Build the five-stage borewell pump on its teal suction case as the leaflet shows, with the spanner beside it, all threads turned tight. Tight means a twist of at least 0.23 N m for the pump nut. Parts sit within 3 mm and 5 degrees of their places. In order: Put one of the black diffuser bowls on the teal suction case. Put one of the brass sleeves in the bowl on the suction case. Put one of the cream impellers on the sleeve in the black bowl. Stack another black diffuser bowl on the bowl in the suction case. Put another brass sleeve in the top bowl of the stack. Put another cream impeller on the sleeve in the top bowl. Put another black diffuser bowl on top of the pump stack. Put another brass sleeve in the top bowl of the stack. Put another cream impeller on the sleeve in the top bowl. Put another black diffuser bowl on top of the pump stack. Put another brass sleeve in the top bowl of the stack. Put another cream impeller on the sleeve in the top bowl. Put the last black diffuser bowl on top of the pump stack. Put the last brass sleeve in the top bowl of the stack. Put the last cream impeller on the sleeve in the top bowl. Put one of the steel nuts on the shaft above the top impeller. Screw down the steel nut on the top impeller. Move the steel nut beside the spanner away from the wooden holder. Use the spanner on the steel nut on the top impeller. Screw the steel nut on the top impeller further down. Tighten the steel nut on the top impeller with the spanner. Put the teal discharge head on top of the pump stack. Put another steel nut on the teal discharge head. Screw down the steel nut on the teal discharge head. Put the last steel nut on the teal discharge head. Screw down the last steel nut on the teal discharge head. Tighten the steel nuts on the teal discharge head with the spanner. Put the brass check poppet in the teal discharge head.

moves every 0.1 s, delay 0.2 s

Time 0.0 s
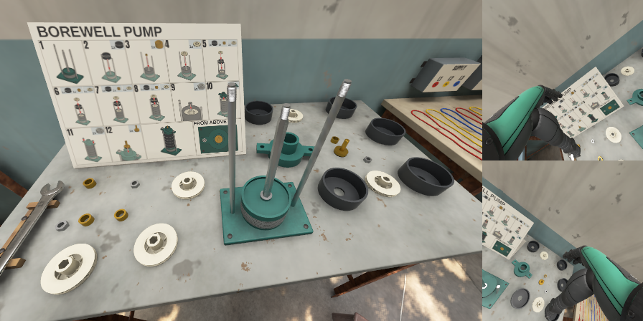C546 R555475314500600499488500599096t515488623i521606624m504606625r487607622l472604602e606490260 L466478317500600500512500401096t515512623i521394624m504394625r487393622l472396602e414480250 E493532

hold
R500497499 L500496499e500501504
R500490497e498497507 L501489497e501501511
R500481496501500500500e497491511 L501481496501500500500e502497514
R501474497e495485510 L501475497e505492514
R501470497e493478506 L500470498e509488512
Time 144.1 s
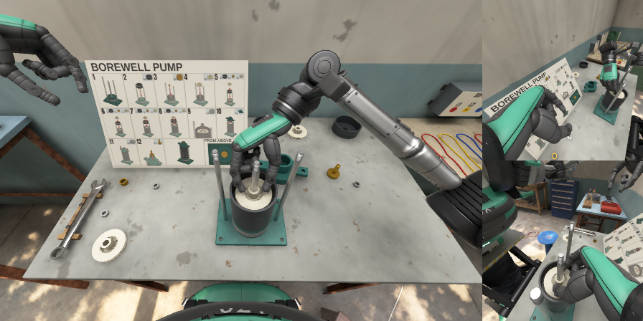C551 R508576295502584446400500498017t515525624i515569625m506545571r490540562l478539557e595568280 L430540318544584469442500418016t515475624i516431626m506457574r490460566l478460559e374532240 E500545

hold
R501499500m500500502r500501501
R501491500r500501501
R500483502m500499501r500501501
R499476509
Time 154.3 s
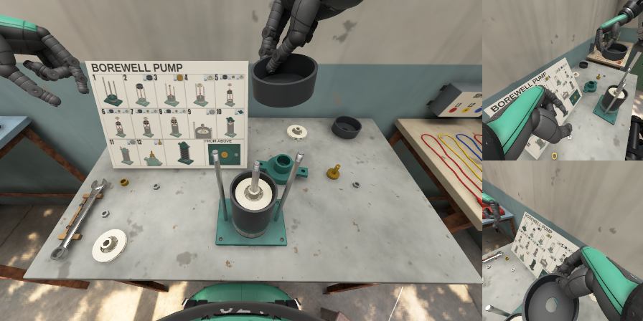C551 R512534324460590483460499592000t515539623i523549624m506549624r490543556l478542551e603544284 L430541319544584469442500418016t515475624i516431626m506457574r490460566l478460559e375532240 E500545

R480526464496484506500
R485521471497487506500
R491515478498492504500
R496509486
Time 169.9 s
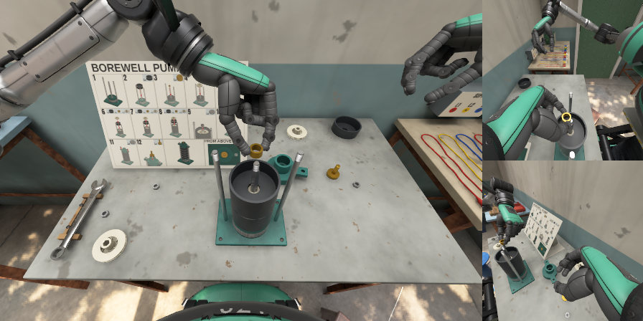C551 R575540318456584469443500582016t516531624i524562625m506562625r490541566l478539559e629538241 L507550298519584449406500465008t515470624i516439625m507455563r490457556l478459551e404544286 E500545

L501502495
L501503496
L500504497
L500505498
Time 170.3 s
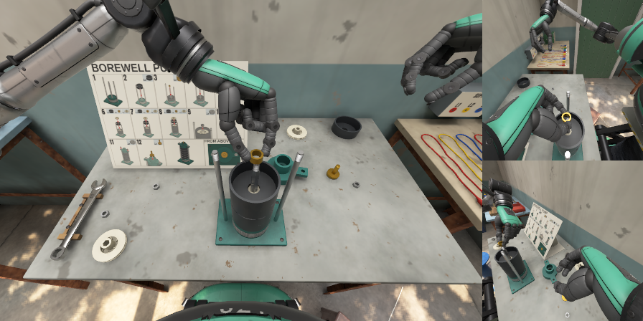C551 R575540318456584469443500582016t516531624i524562625m506562625r490541566l478539559e629538241 L508552296519584449406500465008t515470624i516439625m507455563r490457556l478459551e403545285 E500545

L500505499
L500505500
L500505500
L500505500
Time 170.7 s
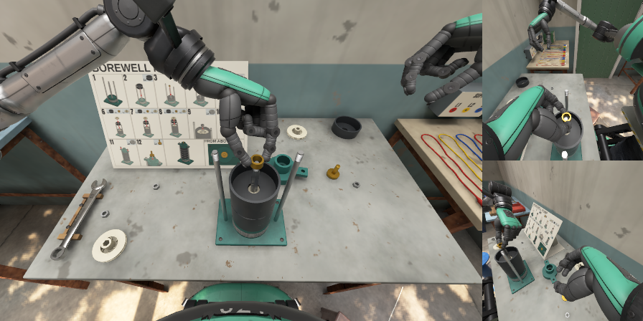C551 R575540318456584469443500582016t516531624i524562625m506562625r490541566l478539559e629538241 L508554295519584449406500465008t515470624i516439625m507455563r490457556l478459551e403546285 E500545

L500505500
L499505500
L499505500
L500504500
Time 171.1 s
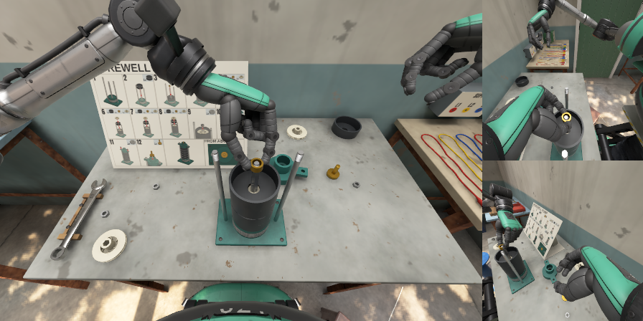C551 R575540318456584469443500582016t516531624i524562625m506562625r490541566l478539559e629538241 L508556296519584449406500465008t515470624i516439625m507455563r490457556l478459551e402547284 E500545

hold
hold
hold
L500506500
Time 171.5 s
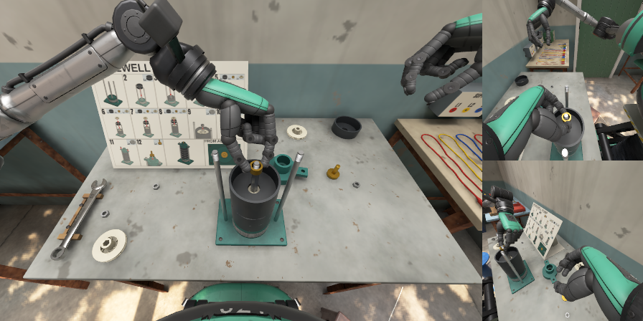C551 R575540318456584469443500582016t516531624i524562625m506562625r490541566l478539559e629538241 L508558296519584449406500465008t515470624i516439625m507455563r490457556l478459551e402547284 E500545

L500513499
L499520499
L499523499
L500521499
L500516499
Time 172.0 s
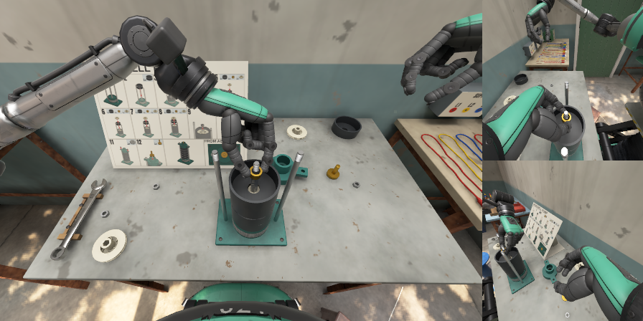C551 R575540318455584469443500582016t516531624i524562625m506562625r490541566l478539559e629538241 L507562296519584449406500465008t515470624i516439626m507455563r490457556l478459551e402549283 E500545

L500508499
hold
hold
Lt501495499i501506498
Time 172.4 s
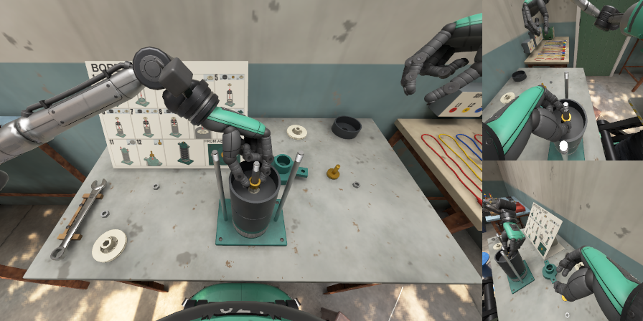C551 R575540318456584469443500582016t516531624i524562625m506562625r490541566l478539559e629538241 L507569295519584449406500465008t515470624i516439626m507455563r490457556l478459551e401552281 E500545

L500500500t500498500i500502500
Lt500501500i500499500
Lt500501500i500499500
Lt500502500i500498500
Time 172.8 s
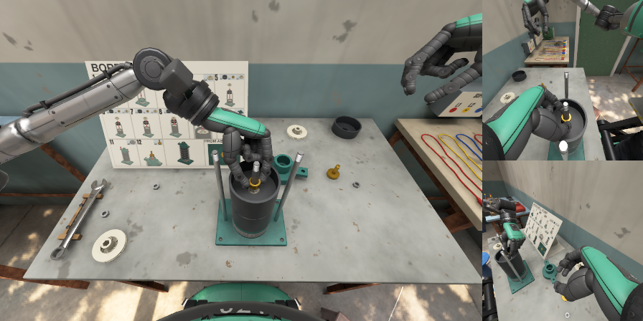C551 R575540318456584469443500582016t516531624i524562625m506562625r490541566l478539559e629538241 L507569296519584449406500465009t515470624i516438626m507455563r490457556l478459551e401552281 E500545

Lt500502500i500498500
Lt500504500i499494500m500500502r500501501l500501501
Lt500503500m500499504r500501502l500501504
Lt500501500m500500505r500502506l500501503
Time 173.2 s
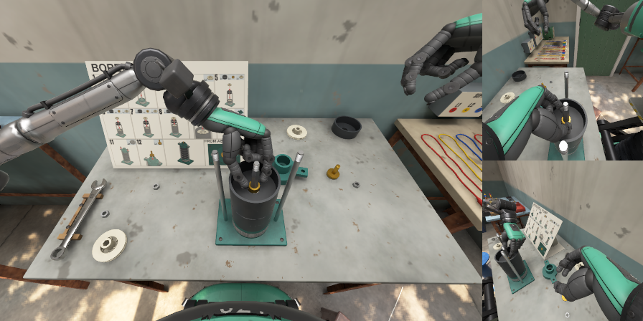C551 R575540318456584469443500582016t516531624i524562625m506562625r490541566l478539559e629538241 L508569296519584449406500465012t515473624i516436626m507455563r490457556l478459551e401552281 E500545

Lm500502507r500501504l501501506
hold
Lm500501504r500502503l501501504
hold
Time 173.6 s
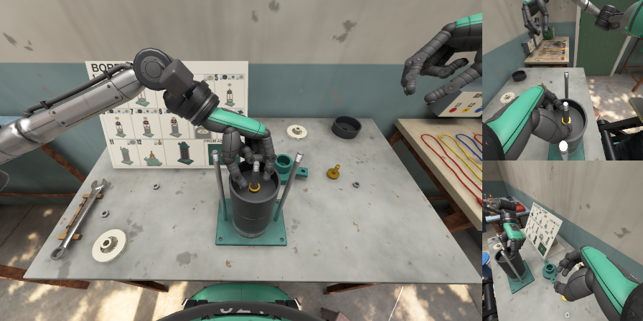C551 R575540318456584469443500582016t516531624i524562625m506562625r490541566l478539559e629538241 L508569296519584449406500465017t515475624i515431626m507456569r490459561l478460555e401552281 E500545

Lm499500502r500501503
hold
Lr500499501
Rt499496501i500507502m500497498 Lr500499501
Rt499483503i498521504m499486486
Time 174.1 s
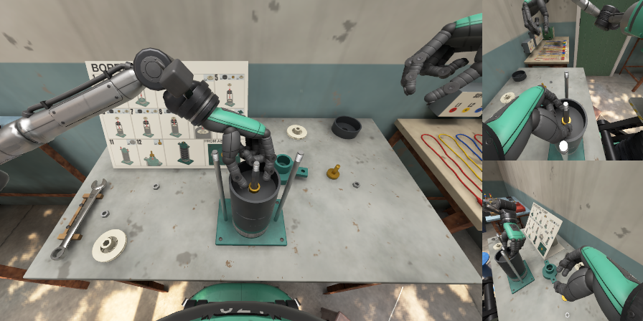C551 R575540318456584469443500582016t516531624i524562625m506562625r490541566l478539559e629538241 L508569296519584449406500465016t515475624i515430626m506457573r490461565l479461559e401552281 E500545

Rt499468501i496533501m499480467
Rt500464497i493533496m500489460
Rt501474496i494522495m501498469 Lr500500501
Ri496510497m501501484
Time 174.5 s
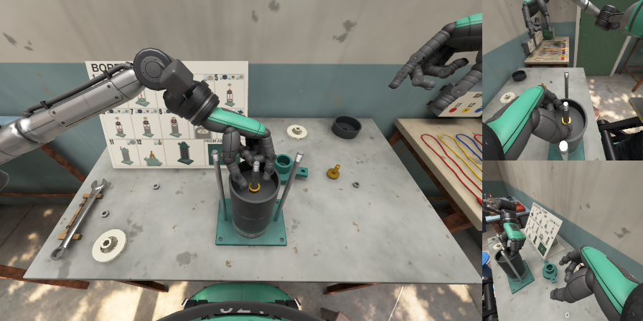C551 R575540318456584469443500582045t514507627i521590628m505543599r490541566l478539559e629538241 L508569296519584449406500465016t515475624i515430626m506457573r490460565l479461559e401552281 E500545

Ri498503499m500500493
hold
R500501501t500507502i500497501 L500498499
R498507506500501500500t500513502i500492502 L500490500
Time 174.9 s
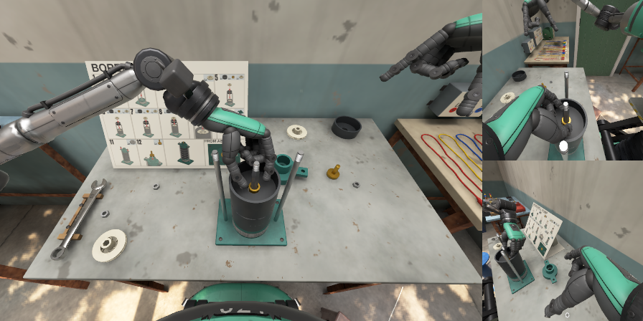C551 R575540318456584469443500582072t515488623i516606624m506544575r490541566l478539559e629538241 L508569296519584449406500465016t515475624i515430626m506457573r490460566l479461559e401552281 E500545

R496515513500503500500t500515501i500489501 L499481501e501490504
R493526522500505500500t500511500i500488501 L497474508e502487506
R490535530500507500500t499508499i499489500 L492472515e502487506
R489541534500509500500t499510500i499488500 L481476523498498499500e495491499
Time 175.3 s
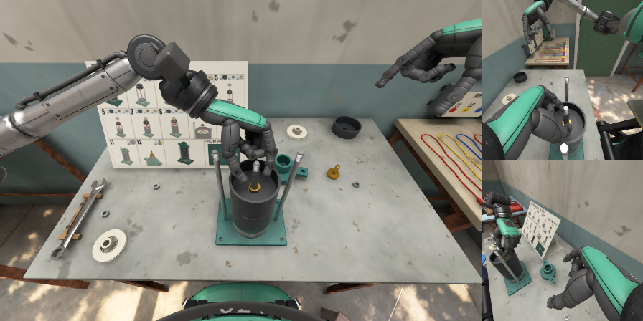C551 R574544322455584470445500584052t516502625i516595626m506544574r490541566l478539559e629540243 L507564296519584449406500465016t515475624i515430626m506457573r490460566l479461559e401551282 E500545

R488542536500510500500t500513500i500490500 L468482528497495498500
R488542536501509500500t500511500i500489500 L456488528496492498500
R487542536501507500500t500509500i500489500 L450492525495491498500
R488543536501507500500t501504499i501493499 L447490521496490498500
